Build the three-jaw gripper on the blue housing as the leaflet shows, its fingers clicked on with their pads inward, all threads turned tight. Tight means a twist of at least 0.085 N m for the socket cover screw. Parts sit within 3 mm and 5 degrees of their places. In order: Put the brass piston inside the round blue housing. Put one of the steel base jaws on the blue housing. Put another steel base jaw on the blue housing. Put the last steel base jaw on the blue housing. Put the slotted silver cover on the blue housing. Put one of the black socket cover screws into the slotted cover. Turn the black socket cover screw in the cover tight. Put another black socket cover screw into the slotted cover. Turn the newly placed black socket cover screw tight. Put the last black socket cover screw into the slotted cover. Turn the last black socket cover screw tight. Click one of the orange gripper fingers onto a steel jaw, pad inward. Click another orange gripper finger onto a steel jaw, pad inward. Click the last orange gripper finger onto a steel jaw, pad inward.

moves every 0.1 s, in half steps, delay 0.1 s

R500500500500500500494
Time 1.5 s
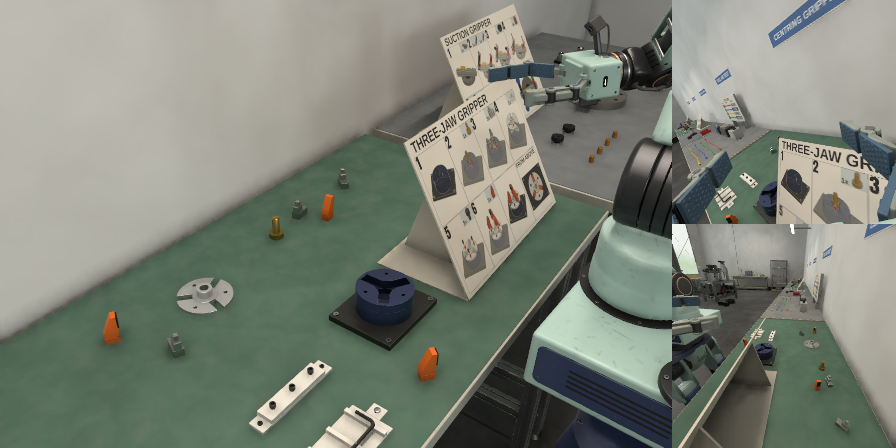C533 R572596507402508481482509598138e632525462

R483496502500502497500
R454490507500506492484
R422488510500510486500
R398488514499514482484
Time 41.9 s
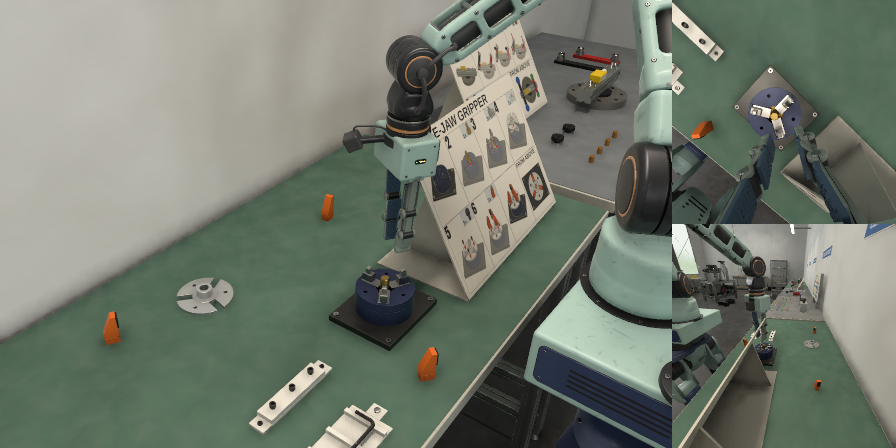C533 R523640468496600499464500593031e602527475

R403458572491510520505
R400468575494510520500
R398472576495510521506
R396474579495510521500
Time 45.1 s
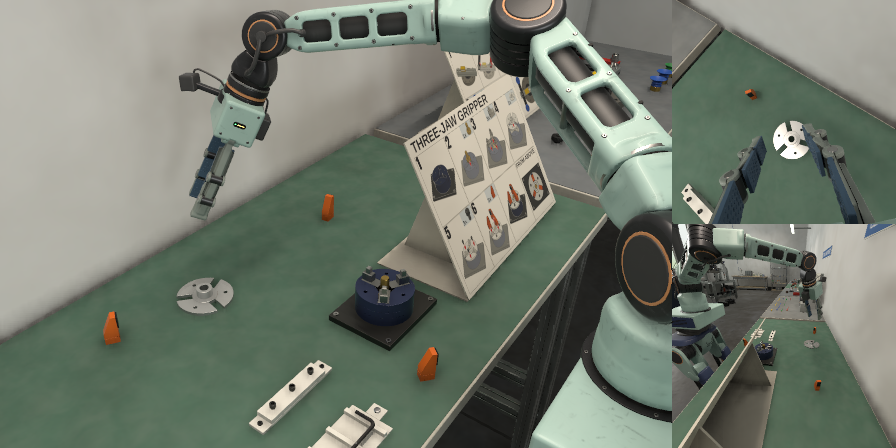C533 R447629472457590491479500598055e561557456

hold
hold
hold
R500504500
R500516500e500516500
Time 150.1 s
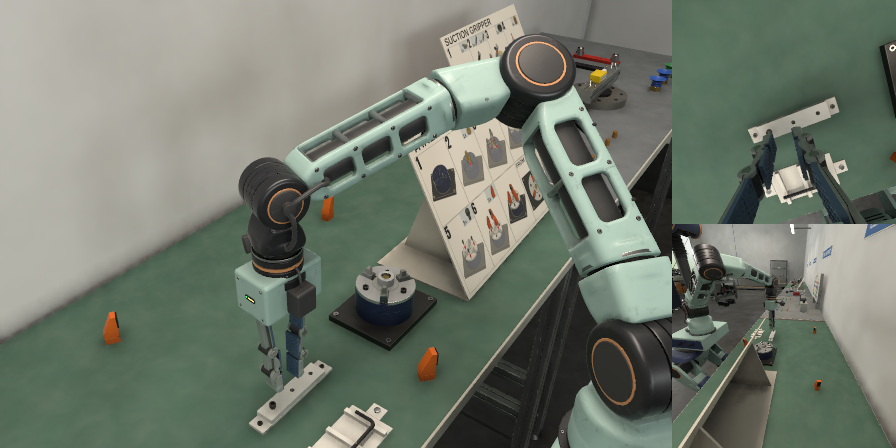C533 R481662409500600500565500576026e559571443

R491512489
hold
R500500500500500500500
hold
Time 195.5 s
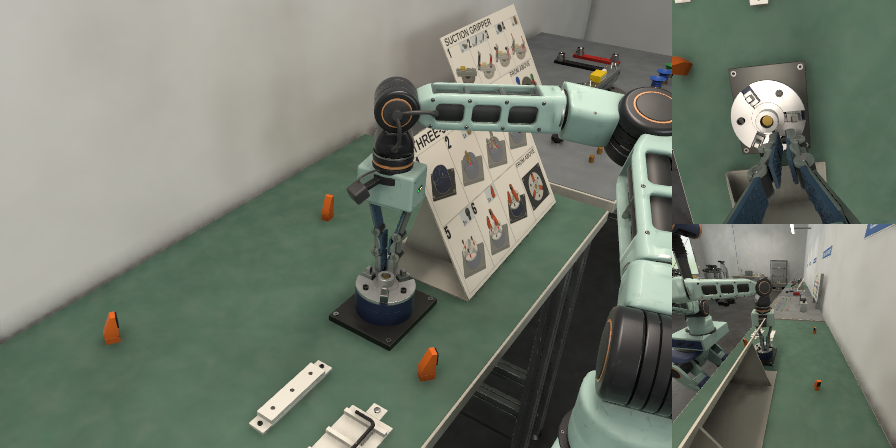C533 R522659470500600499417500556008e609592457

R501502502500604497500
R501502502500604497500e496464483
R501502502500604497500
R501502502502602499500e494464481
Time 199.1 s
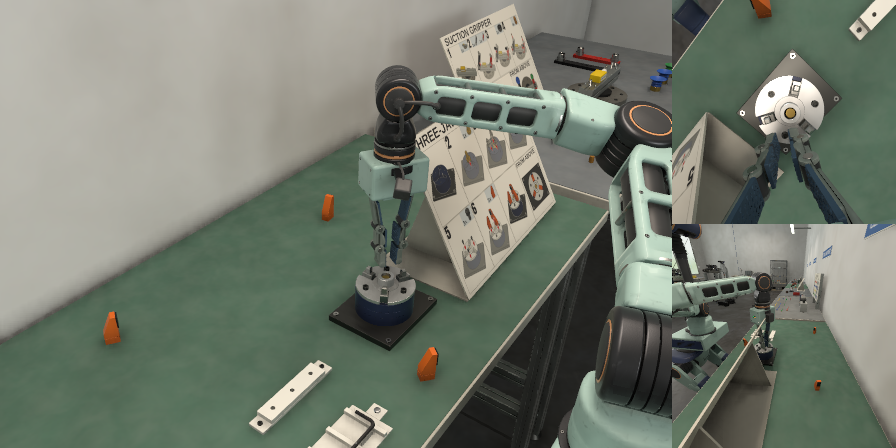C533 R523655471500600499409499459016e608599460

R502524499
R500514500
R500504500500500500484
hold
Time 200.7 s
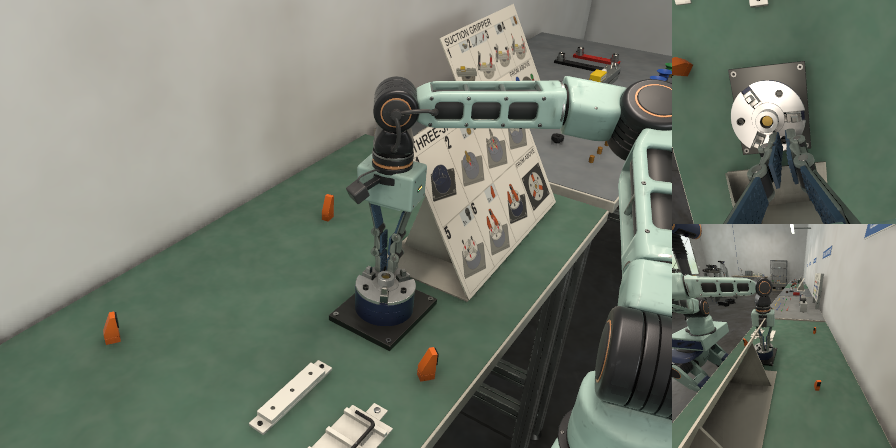C533 R522659470500600499423501564008e608588456

R501500502502604499500e496464483
R501500502500602497500
R503500503499602498500
R503500503502604499500
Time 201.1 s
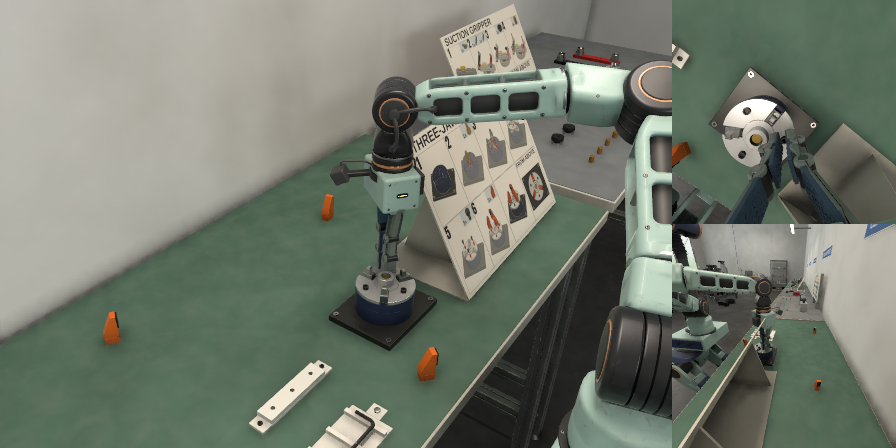C533 R522659471500600499481501598008e608582453

R503502503502604499500e489462478
R503502503500604497500
R503502503499604498500
R504502502500604497500
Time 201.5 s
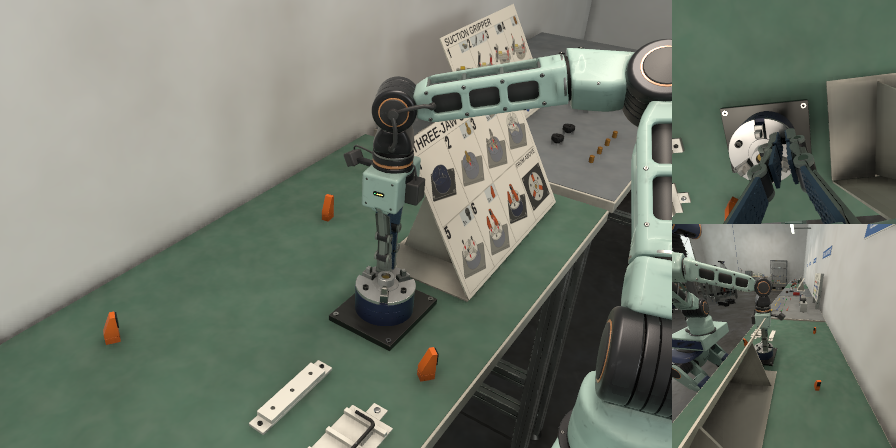C533 R522659471500600499564501577008e605571446

R503502500500580497500e486470480
R503502500500538497500
hold
hold
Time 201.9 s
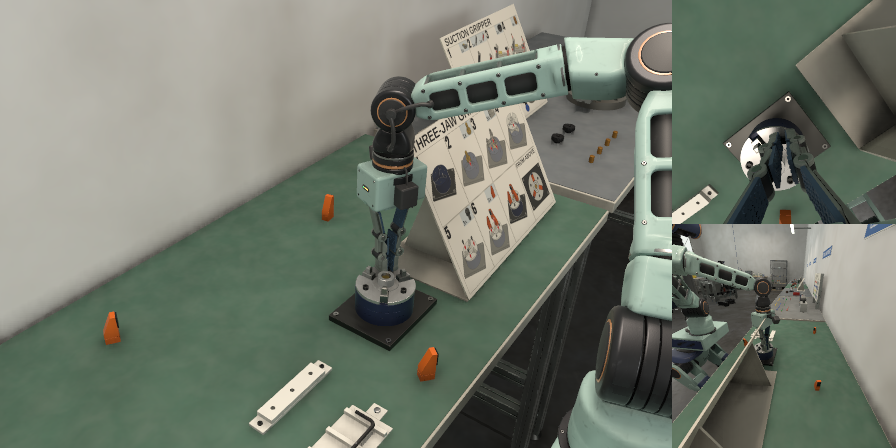C533 R522659471500600499587500549008e603567444

R500500500500500500500
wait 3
R500500500500500500510
R500500500500500500505
hold
hold
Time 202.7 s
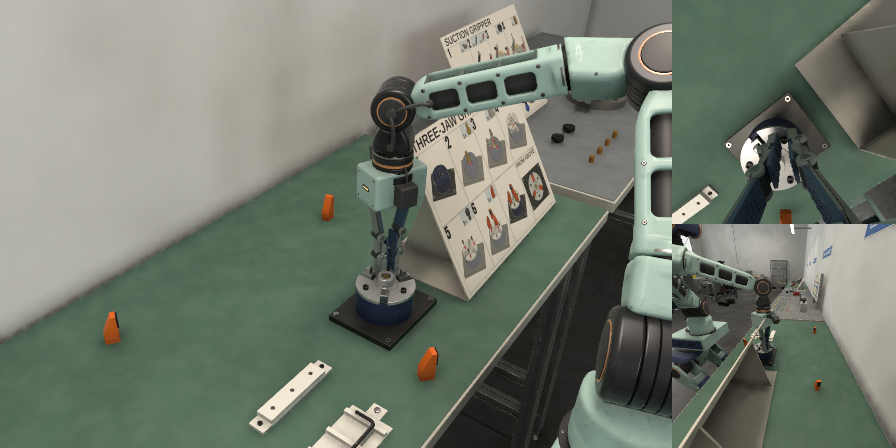C533 R522659471500600499587500549015e603567444

R500500500500500500503
R500488500
R501476502500498500500
R501478502500464500500
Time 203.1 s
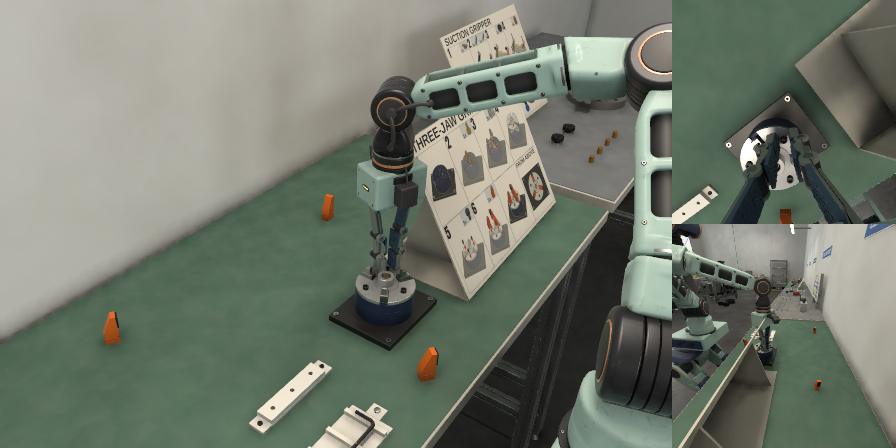C533 R522658471500600499587500549016e603566443

R500490500500422500500
R500498500500402500500
R500500500500400500500e516542528
R502500499500398500500
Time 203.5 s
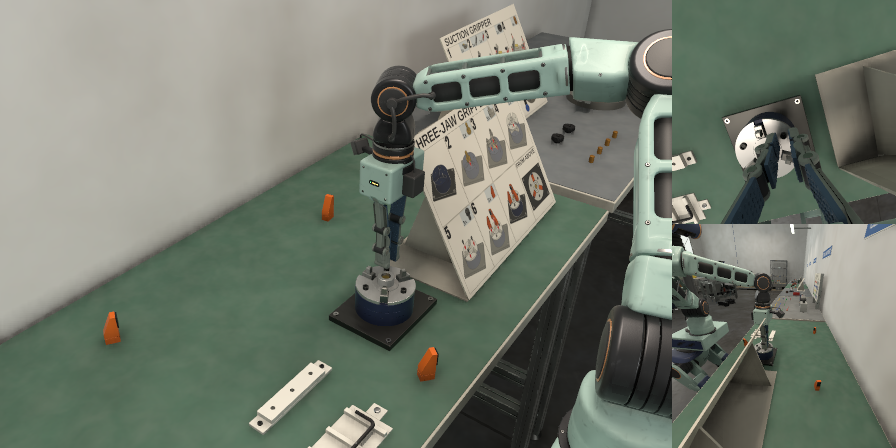C533 R522655471500600499554500584016e605570446

R500500500500398500500
R499500498501398502500
R499500498498396501500e510544523
R502500499498398501500
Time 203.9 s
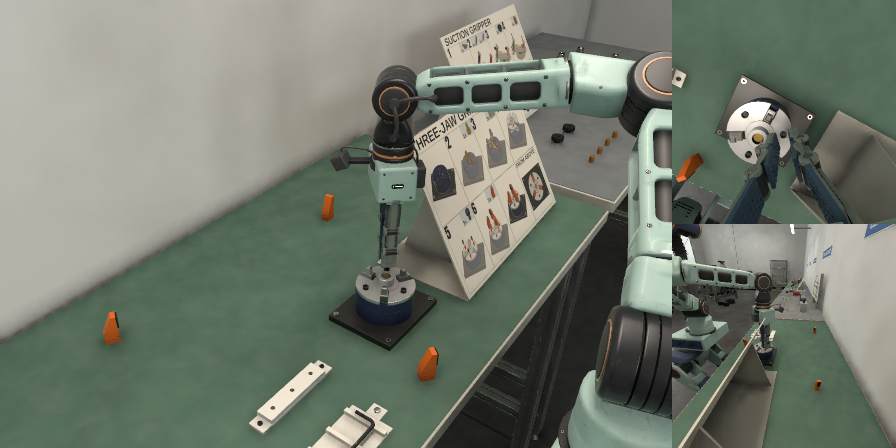C533 R522654471500600500469500595016e608582453

R500502500500400500500
R502502499501398502500e503538519
R500500497500396500500
R500500500500398500500
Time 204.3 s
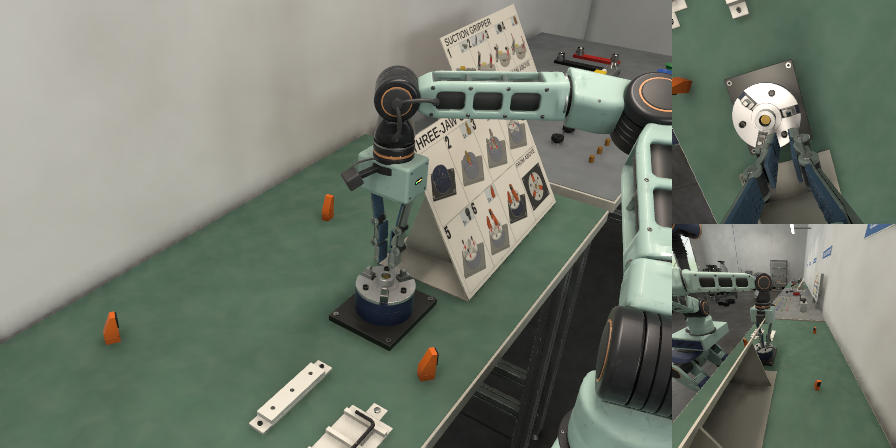C533 R523655471500600499411500546016e609590456

R500500500500400500500e497536515
R501500502500398500500
R500502500500398500500
R500514500500432500500
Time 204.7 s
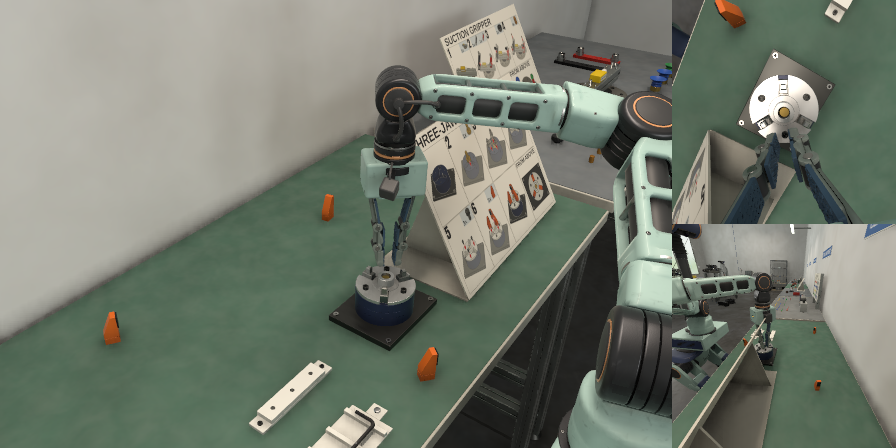C533 R523654471500600499402500480016e609595459

R500526500500476500500
R502522499500496500500
R500510500500500500484e503512503
hold
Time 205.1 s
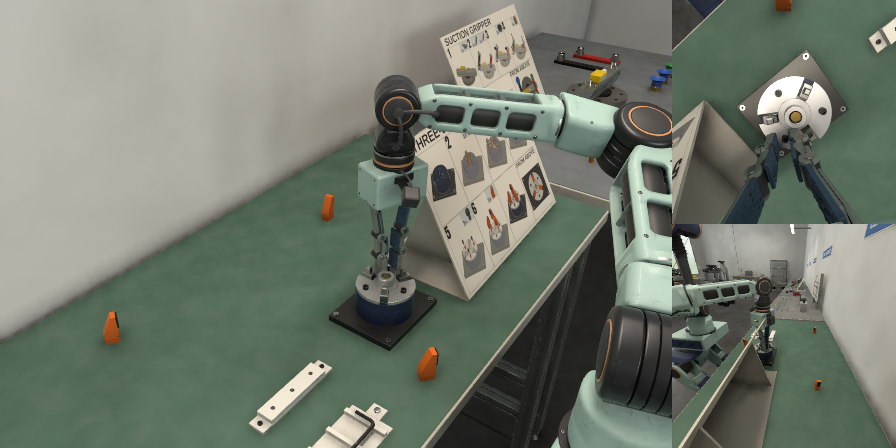C533 R523659471500600499413500451016e609600460

hold
hold
hold
hold
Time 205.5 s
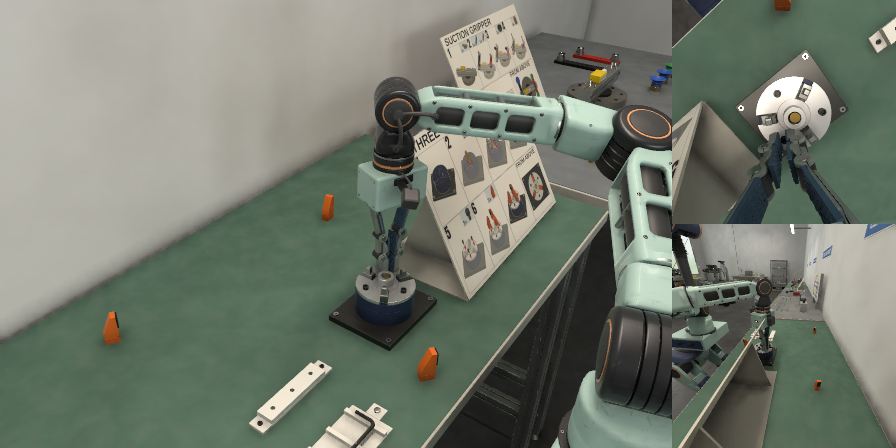C533 R523659470500600499413500451008e609601460

R503500500500504500500
R501500502500536500500
R501500502502576499500
R501500502500598497500e499470490
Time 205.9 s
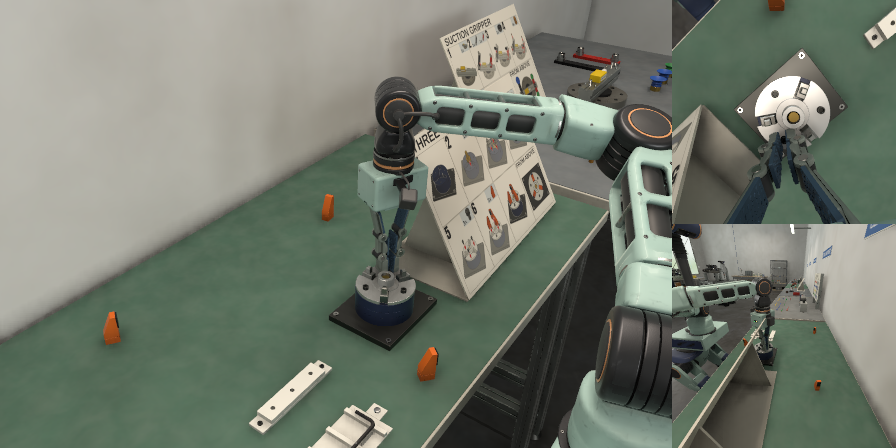C533 R523659470500600499405500469008e609598459

R501500502499604498500
R501500502500604500500e502468487
R501500502502604499500
R501500502500604497500e497466487
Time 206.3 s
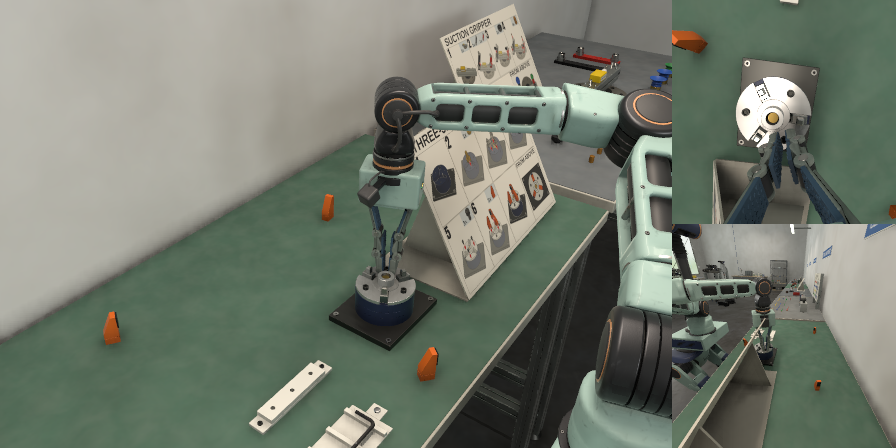C533 R522659470500600499406500535008e609593458

R501500502500604497500
R501500502500602497500
R501500502502602499500e496464483
R501500502502604499500
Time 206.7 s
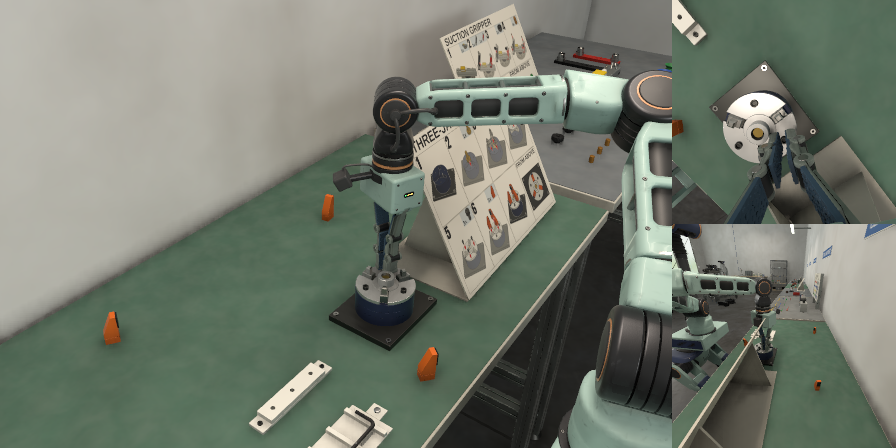C533 R522659471500600499468501595008e608583454

R501500502499602498500
R501500502499602498500
R501500502500604497500e488462476
R501500502500604497500
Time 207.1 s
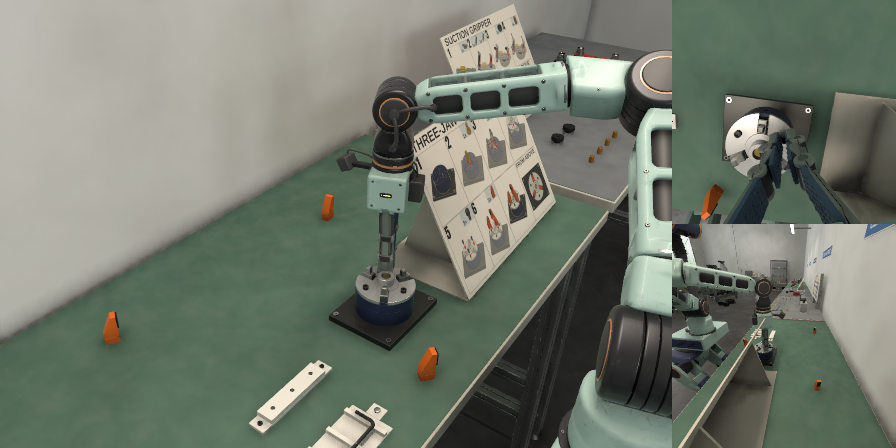C533 R522659471500600499536501593008e607576450

R501500502500598497500
R501500502502568499500
R501500502502526499500
hold
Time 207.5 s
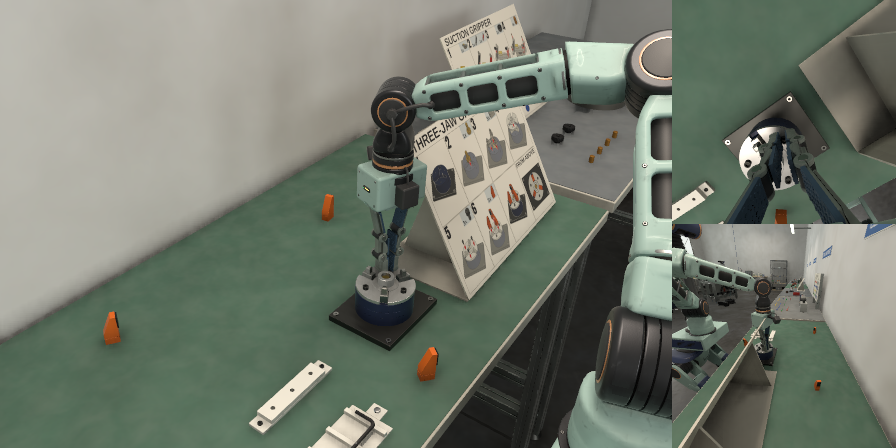C533 R522659471500600499586501550008e604569445

hold
R501500502500500500510
R501500502500500500505
hold
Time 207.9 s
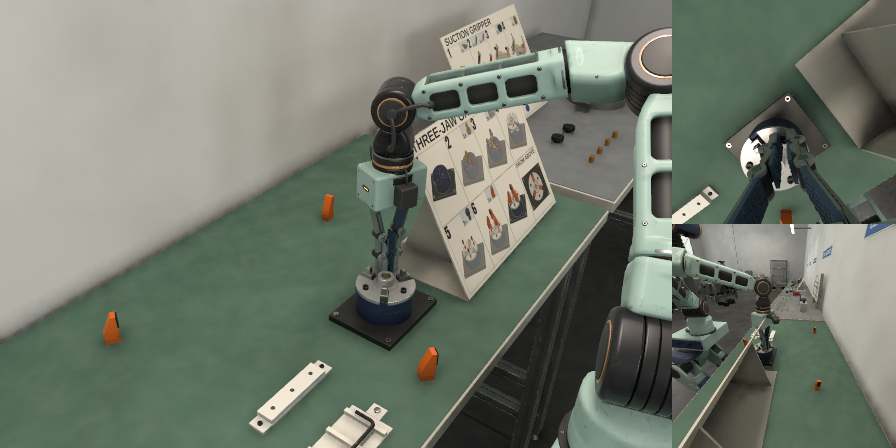C533 R523659471500600499588500548014e604569445

hold
R500494500
R500482500500498500503
R500474500500484500500e506500500
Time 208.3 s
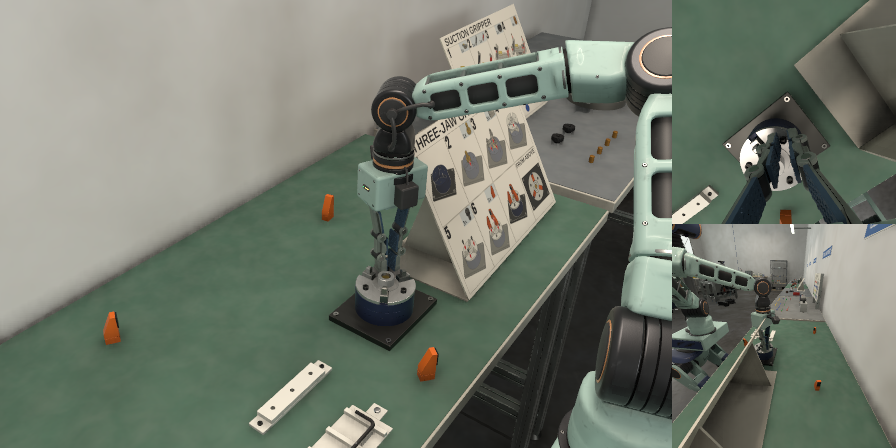C533 R523658471500600499588500548013e604568445

R499482498500450500500e510516512
R500494500500422500500e514532522
R500500500500410500500
R499500498500408500500
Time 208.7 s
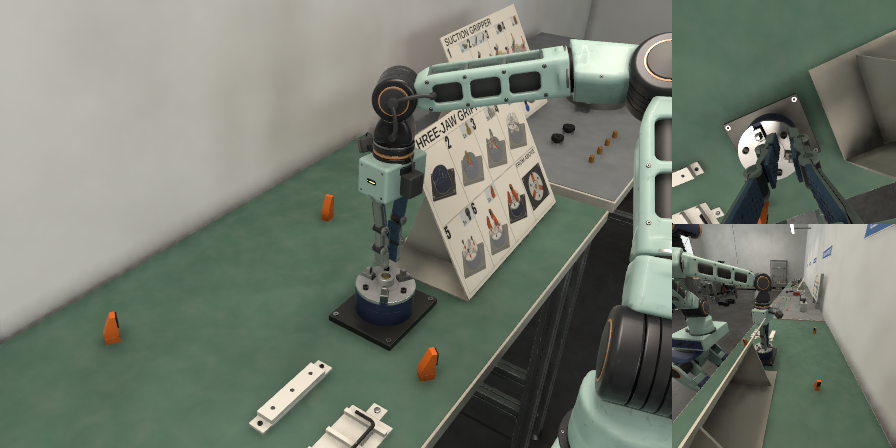C533 R523655471500600499566500575016e606572447

R499500498501410502500
R500506500501424502500
R502520499500458500500e504530517
R499526498e500522513
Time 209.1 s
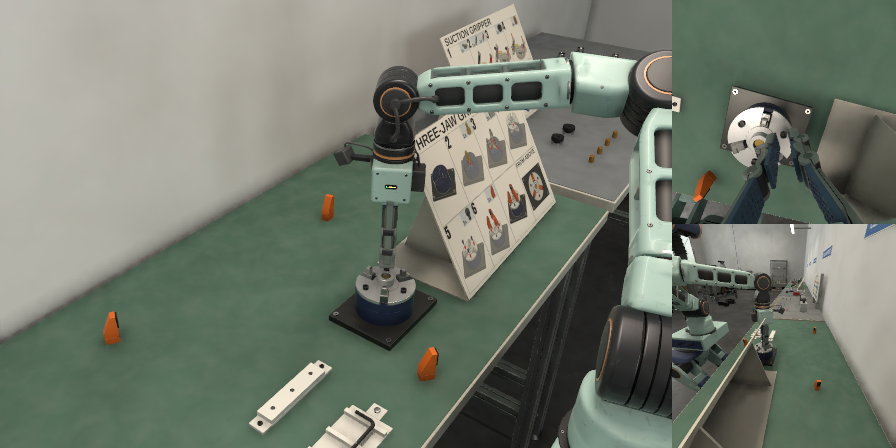C533 R523655471500600500506500600016e608578451

R498518501e498508504
R500506500500502500484
hold
hold
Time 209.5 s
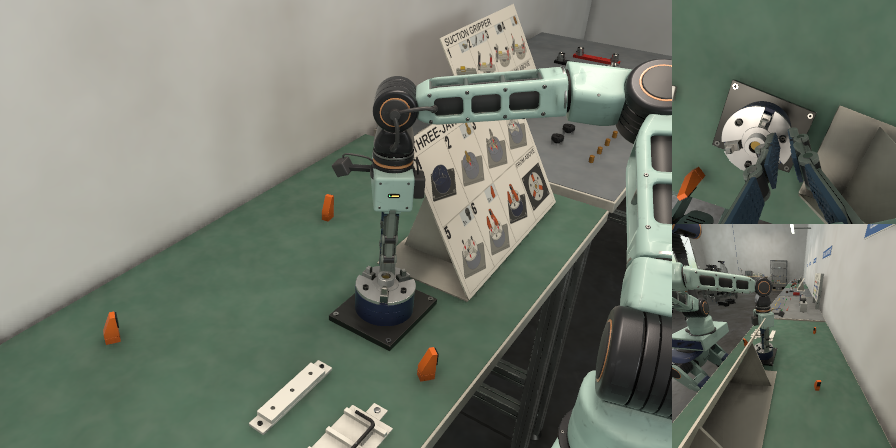C533 R522659471500600500501500600015e608581452

R500500500500500500500
hold
hold
hold
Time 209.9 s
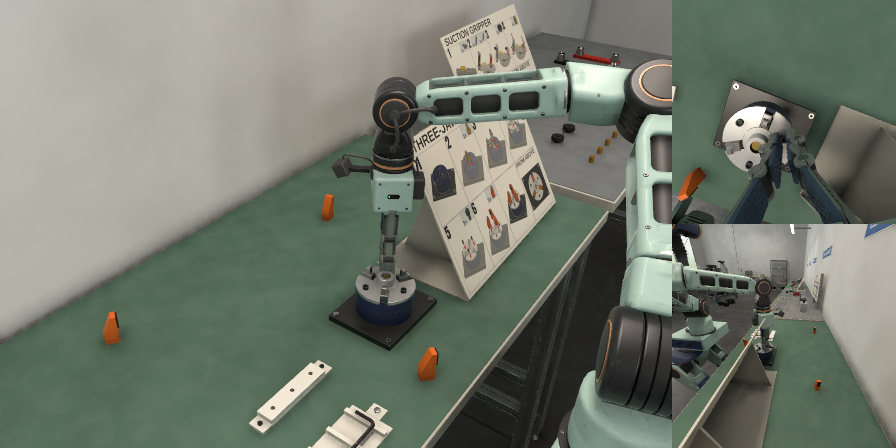C533 R522659471500600500502500600008e608581452

hold
R501500502500520500500
R501500502500542500500
R501500502500548500500
R501500502500546500500
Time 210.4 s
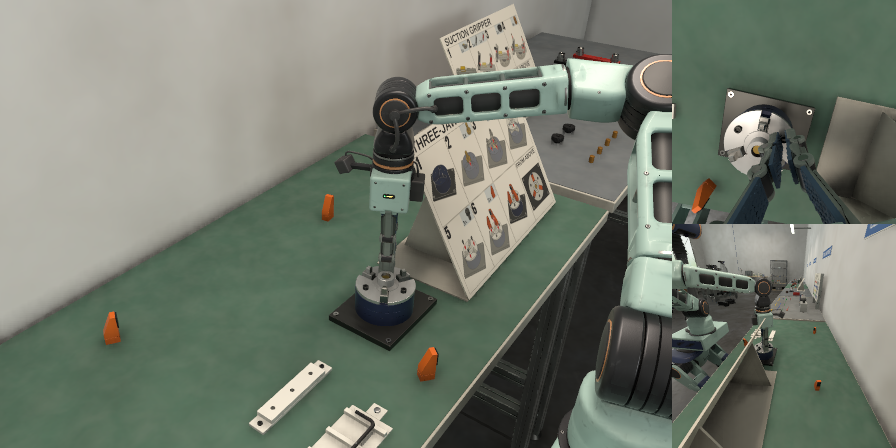C533 R522659471500600499521501598008e607579451

R501500502500536500500
R501500502502522499500
R500500500500490500500
hold
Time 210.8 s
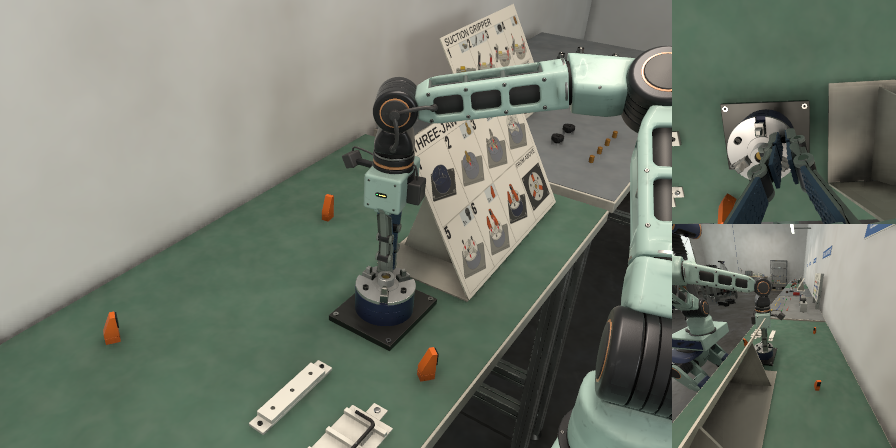C533 R522659471500600499538501593008e607576450

hold
hold
hold
R500500500500500500510
R500500500500500500505
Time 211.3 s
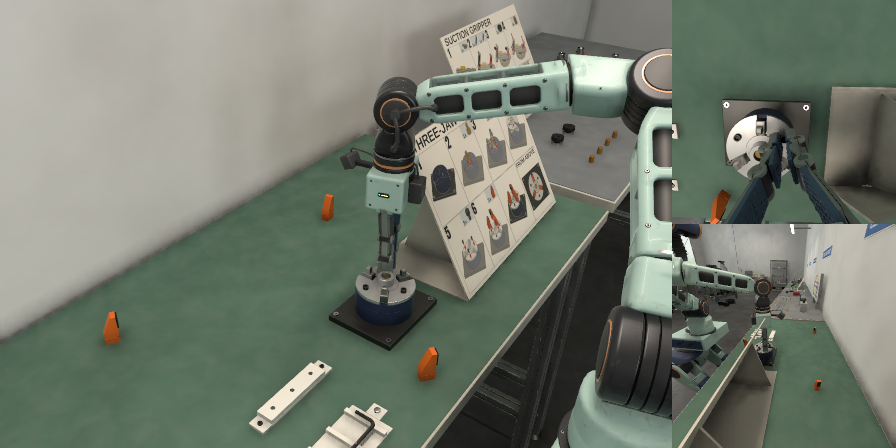C533 R522659471500600499535501594008e607577450

hold
hold
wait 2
R500480500
R500462494500498500506
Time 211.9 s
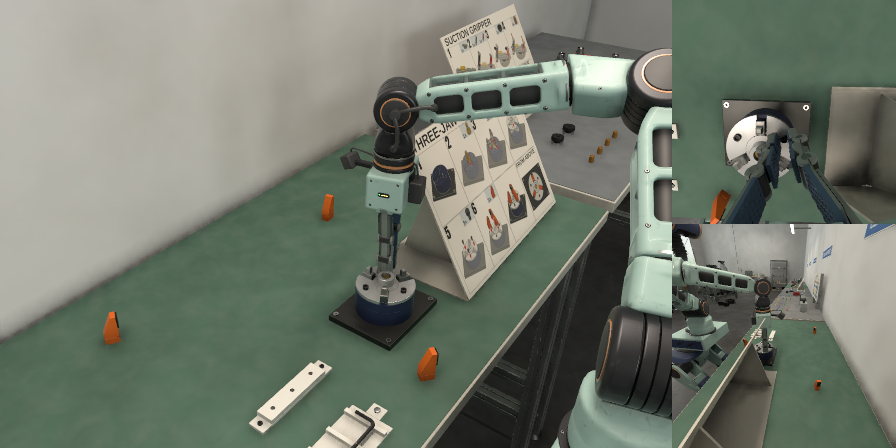C533 R522659471500600499535501594013e607577450

R510462468500486500500
R518470438500474500515
R528480407500466500500e539488477
R533492388502458499511e543494479
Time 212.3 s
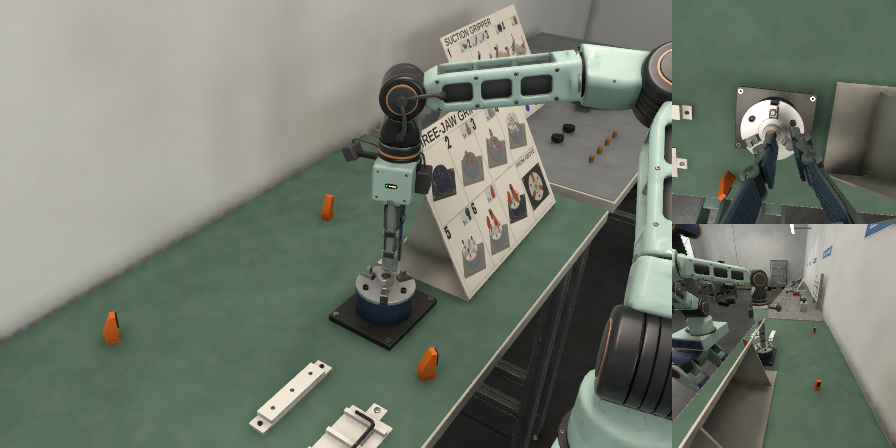C533 R524651464499600499526501597025e610573446

R534504383500456500500
R533512382499456498509
R531522395499460498500
R525532410497466500500
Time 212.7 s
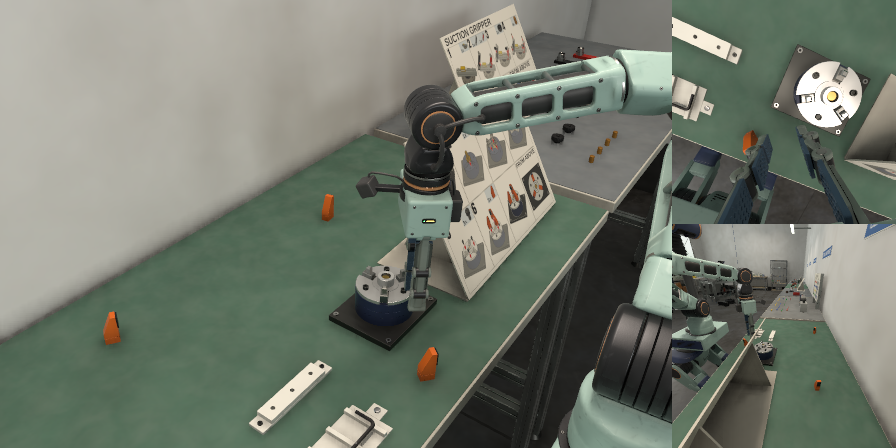C533 R532651439500600501494499600042e619571441

R517536440496478498500
R510534468496490498500
R502522487497496500500
R500506497
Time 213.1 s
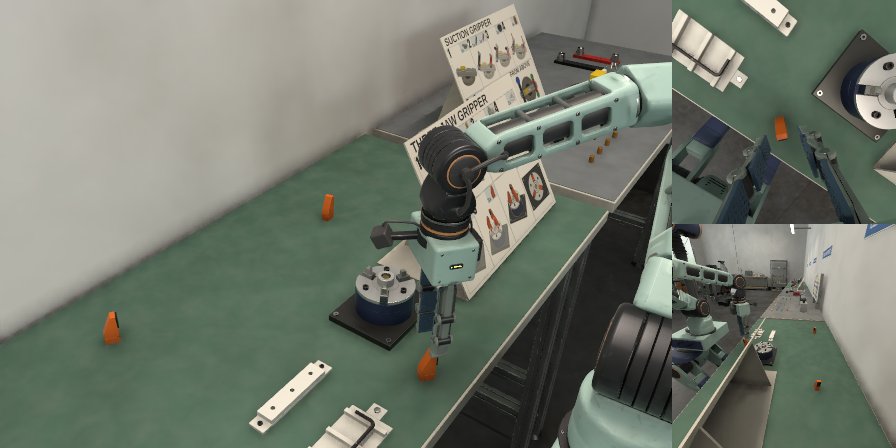C533 R536659424500600500476500597043e620573442

R499500498
hold
R500504500500500500490
R497520500500504500500
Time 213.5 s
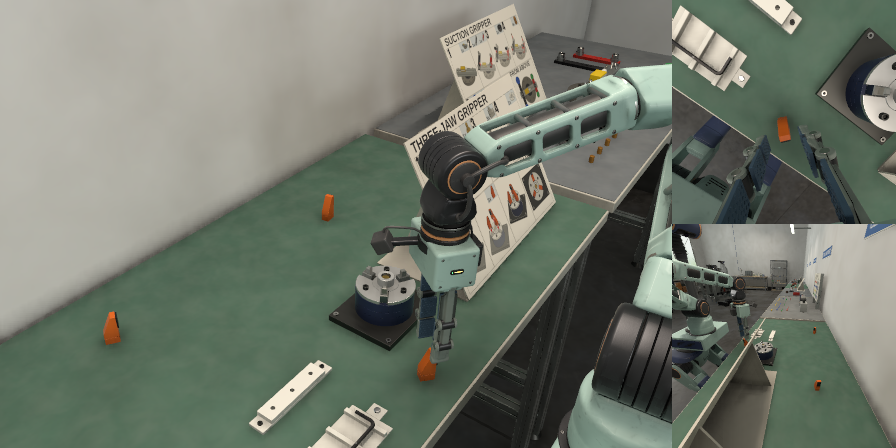C533 R536660424500600500475500597042e620573442

R496536498500508500488
R497536500e489508512
R498530501500504500500
R500520500
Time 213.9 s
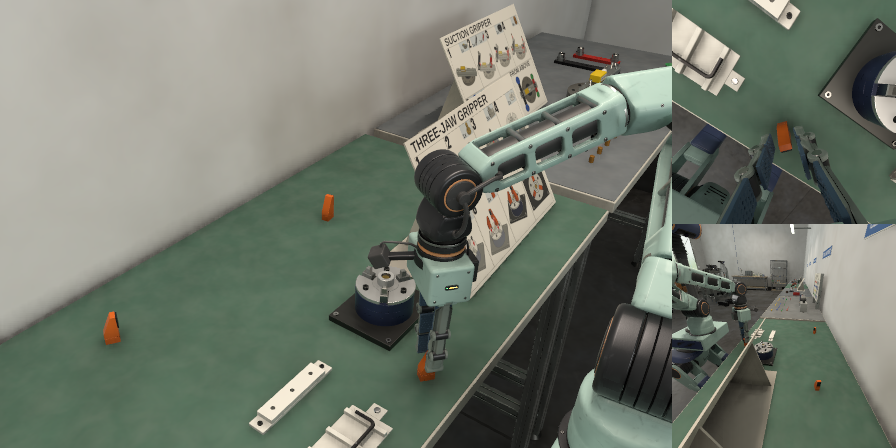C533 R535667424500600500480500598030e617574445

R500510500
hold
hold
R500500500500500500470
